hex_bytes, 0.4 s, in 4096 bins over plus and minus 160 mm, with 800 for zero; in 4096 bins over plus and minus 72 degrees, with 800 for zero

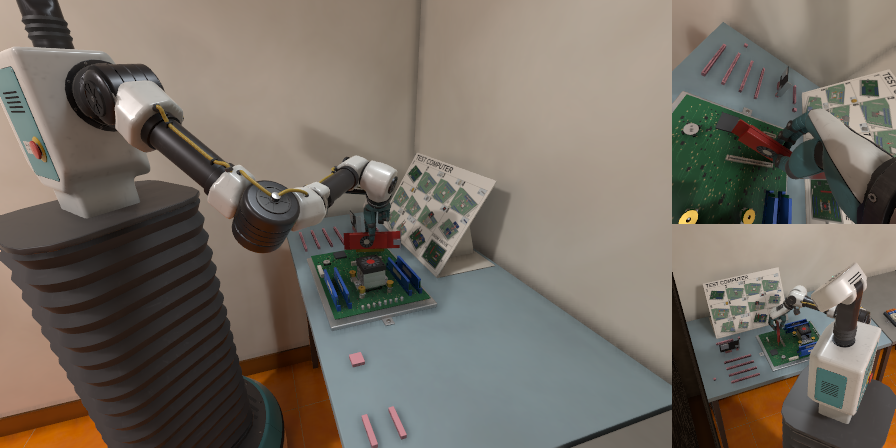R 83 402 813, 1 100 0, 3 0 100, 9, tips 16 35 124, 24 59 125, 7 59 125, -10 43 56, -22 42 51. Base. Camera 510, -2 41 91, 100 6 0

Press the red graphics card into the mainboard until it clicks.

88776286C7FB80B690FFF800800800800800800800800800800800800800800800800800800
